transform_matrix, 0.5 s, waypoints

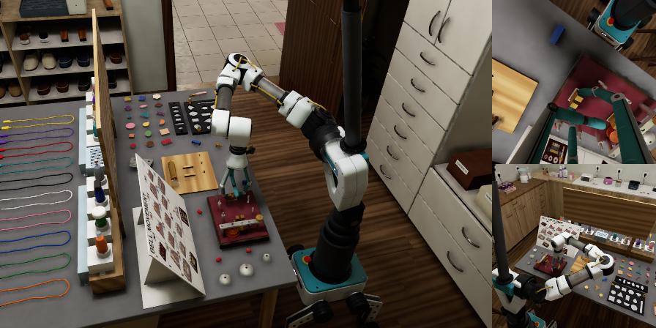R 449 -106 53, 8 7 -99, -3 100 7, 50, tips 0 53 154, 19 7 201, -19 6 201. Base. Camera 757 982 1228, -23 -71 -67, -96 26 6
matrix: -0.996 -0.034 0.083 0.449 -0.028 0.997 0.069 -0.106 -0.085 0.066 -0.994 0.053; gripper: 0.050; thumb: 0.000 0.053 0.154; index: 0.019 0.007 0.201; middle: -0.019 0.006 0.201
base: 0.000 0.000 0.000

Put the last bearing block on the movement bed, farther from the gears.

matrix: -0.996 -0.034 0.084 0.448 -0.028 0.997 0.070 -0.105 -0.086 0.068 -0.994 0.052; gripper: 0.066; index: 0.031 0.014 0.201; middle: -0.029 0.012 0.201
base: 0.000 0.000 0.001
